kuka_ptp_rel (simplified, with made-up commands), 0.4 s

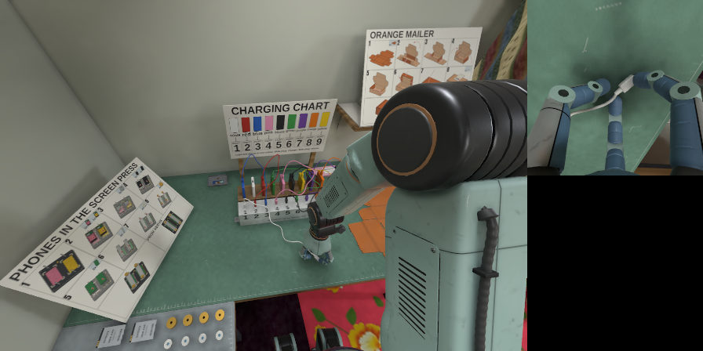R joints -1 22 134 -8 18 -155, 309 -8 15, -4 -4 -100, -96 29 3, 26, tips 0 -15 146, 28 16 146, -14 8 146. Torso joints 244. Base. Camera 55 201 695, 70 -8 -71, -12 -99 0

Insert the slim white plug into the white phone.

PTP_REL {A1 0.64, A2 -0.24, A3 0.74, A4 0.02, A5 -0.52, A6 -0.63}
GRIP(12.3)
SET_thumb({thumb_x 0.0, thumb_y 6.5, thumb_z 0.1})
SET_index({index_x -4.7, index_y -2.9, index_z 0.3})
SET_middle({middle_x 4.6, middle_y -2.4, middle_z 0.2})
